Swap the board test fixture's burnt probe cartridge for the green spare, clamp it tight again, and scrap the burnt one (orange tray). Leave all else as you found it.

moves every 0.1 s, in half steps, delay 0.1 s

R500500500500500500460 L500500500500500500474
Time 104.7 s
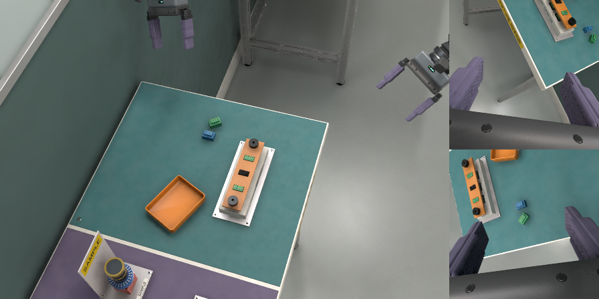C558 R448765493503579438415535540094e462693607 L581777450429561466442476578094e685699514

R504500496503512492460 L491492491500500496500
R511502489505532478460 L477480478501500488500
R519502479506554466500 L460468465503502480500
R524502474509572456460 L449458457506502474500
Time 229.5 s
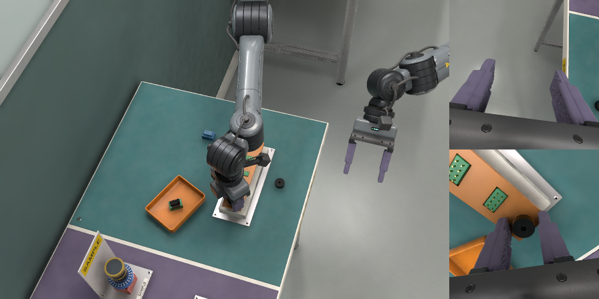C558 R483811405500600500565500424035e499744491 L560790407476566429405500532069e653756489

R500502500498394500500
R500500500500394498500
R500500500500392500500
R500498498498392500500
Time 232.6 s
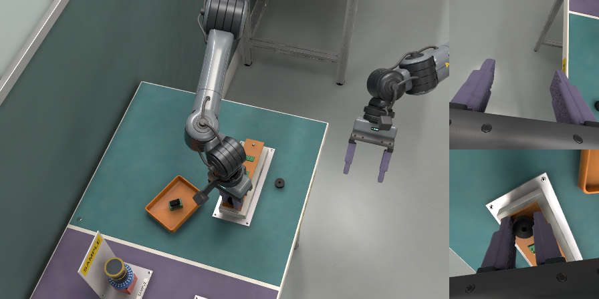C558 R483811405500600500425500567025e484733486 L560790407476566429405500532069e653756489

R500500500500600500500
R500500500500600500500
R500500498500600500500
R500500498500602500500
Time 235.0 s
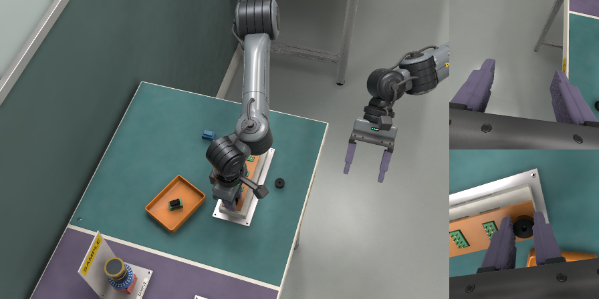C558 R483811405501600500453500412025e503736485 L560790407476566429405500532069e653755489

R498500500500580500500
R498500500502580502500
R498500498502578502500
R498500498500580500500
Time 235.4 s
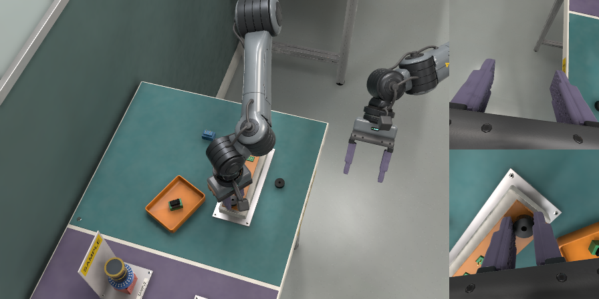C558 R483811405500600500412500453025e503730482 L560790407476566429405500532069e653755489

R498500500498582500500
R498500500500582500500
R498500500500582500500
R498500500500576500500
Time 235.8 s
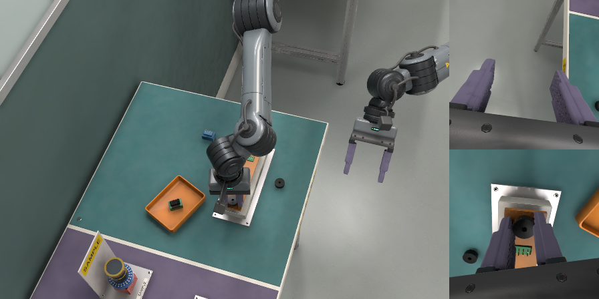C558 R483811405501600500401501511025e502726480 L560790407476566429405500532069e653755489

R500500500500548500500
hold
hold
hold
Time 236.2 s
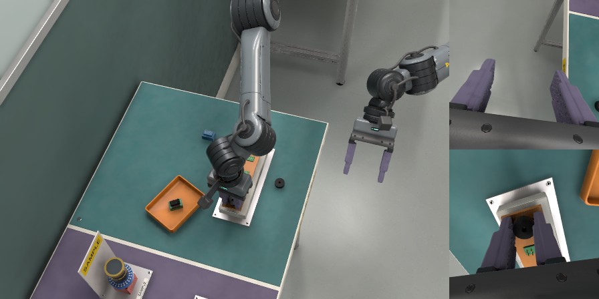C558 R483811405501600500411501545025e501724479 L560790407476566429405500532069e653755489

R500500500500502500515
hold
hold
hold
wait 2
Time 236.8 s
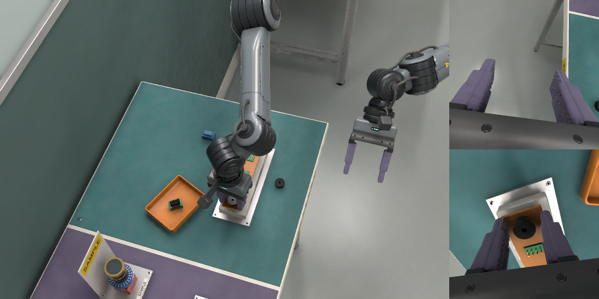C558 R483811405501600500411501545040e501724479 L560790407476566429405500532069e653755489

hold
hold
R500474500
R500450500500494500500
R502448498500460500500
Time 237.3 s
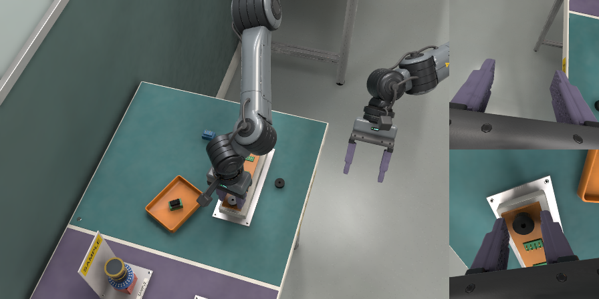C558 R482808405500600500411501545040e502724479 L560790407476566429405500532069e653755489

R502460500502426500500e510502501
R504478500502408500500e506510504
R504496500500402500500e504516506
R502502500500400500500
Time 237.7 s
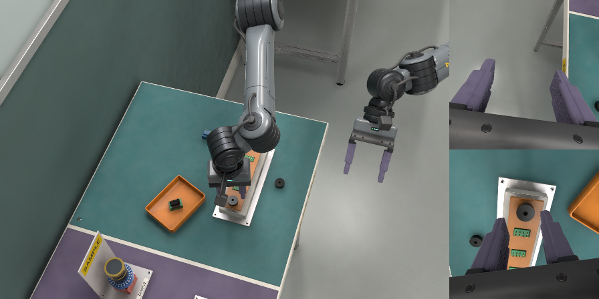C558 R483801404500600500400500499040e504724479 L560790407476566429405500532069e653755489

R502500498500400500500
R504500498500400500500
R504502500500400500500
R504502500500400500500
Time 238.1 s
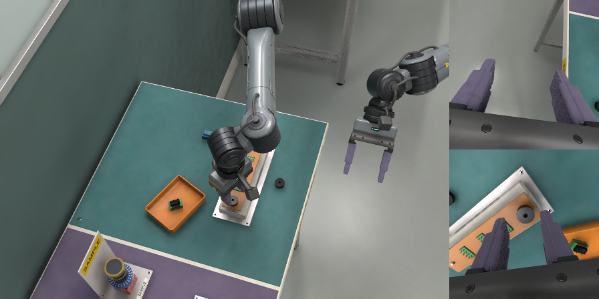C558 R484801404500600500436500423040e504728481 L560790407476566429405500532069e653756489

R504502498500400500500e493536518
R504500498500400500500
R502500500500400498500
R502500498500400498500
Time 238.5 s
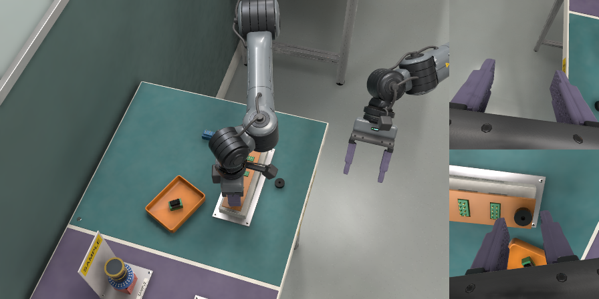C558 R485801404500600500508500400040e503735484 L560790407476566429405500532069e653756489

R504502498500400500500
R504502498498400500500
R504500498498402498500
R502500500500402500500
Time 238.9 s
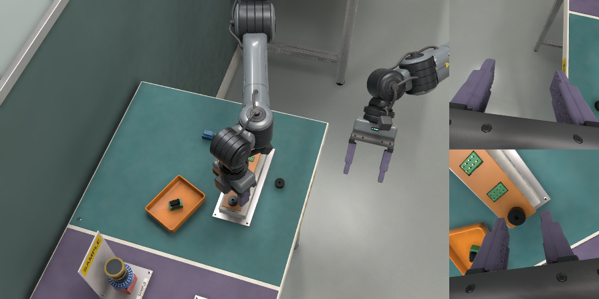C558 R486801404500600500575500434040e500742489 L560790407476566429405500532069e653756489

R502500498500400500500
R504502498500400500500
R504502498500402500500
R504500500500402498500
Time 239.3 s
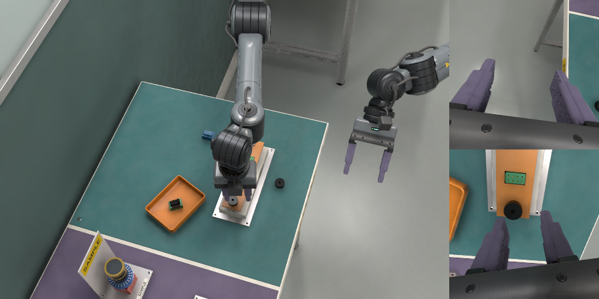C558 R486801403500600500600500505040e498746492 L560790407476566429405500532069e653756489

R504500500500400498500
R508502503498402500500
R514502505498402500500
R517504511500400500500
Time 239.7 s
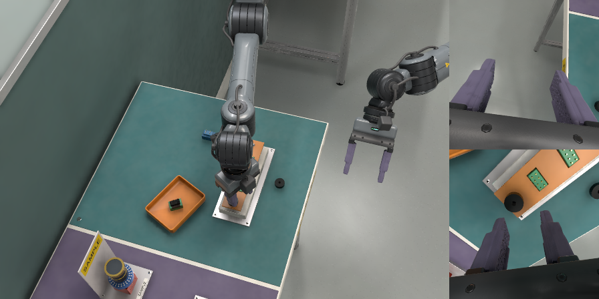C558 R488801404500600500568500573040e497748494 L560790407476566429405500532069e653756489

R521506513500400500500
R527508520500402498500
R532508524500402498500
R540512533500400500500
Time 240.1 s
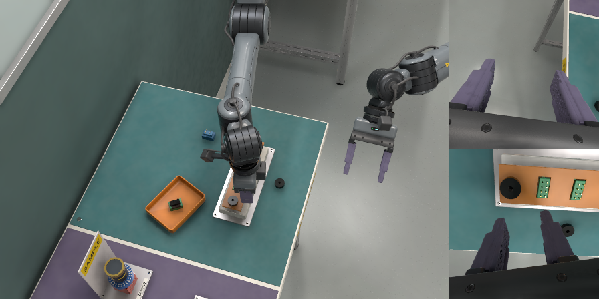C558 R493803407500600500498500600040e498751496 L560790407476566429405500532069e653756489

R546512537500400500500
R551514541500402500500
R553514544500402500500
R551520543502404500500
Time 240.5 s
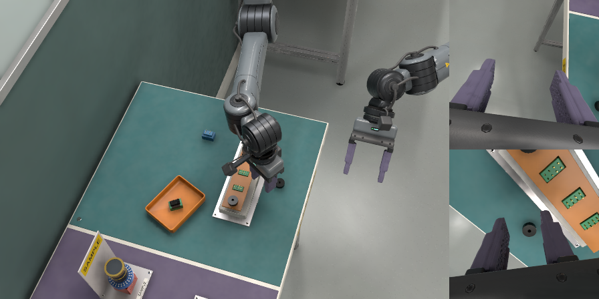C558 R504805416500600499429500570040e503756501 L560790407476566429405500532069e653756489

R548526539502412500500
R530534526500442500500
R513538513500476498500e489510513
R502526504502494498500e489506507
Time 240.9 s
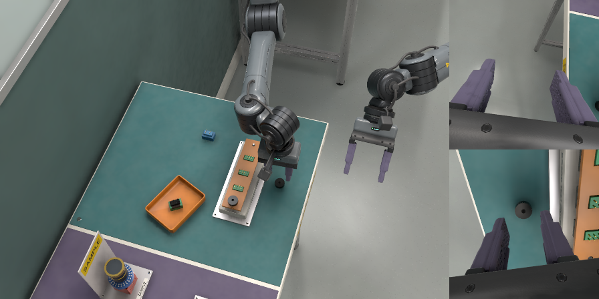C558 R512812423500600499403500523040e507759505 L560790407476566429405500532069e653756489

R500508500
hold
hold
R500516500
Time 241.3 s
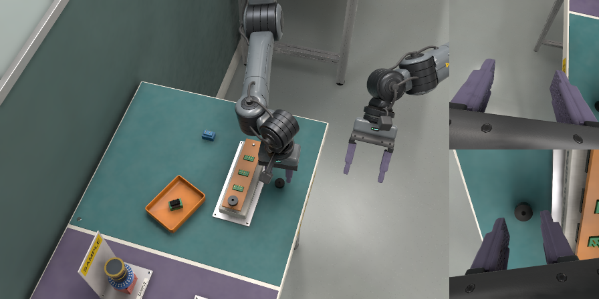C558 R512814423501600500403501522040e506760506 L560790407476566429405500532069e653756489

R500532498
R500536500500500502500
R500534500
R502528500
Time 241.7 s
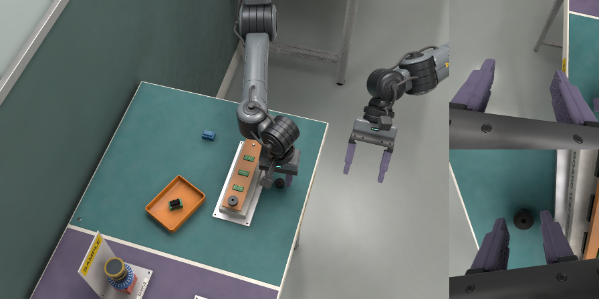C558 R513820423500600500403500522040e503760506 L560790407476566429405500532069e653756489

R500520498498500500474
R500510498
R500506500
hold
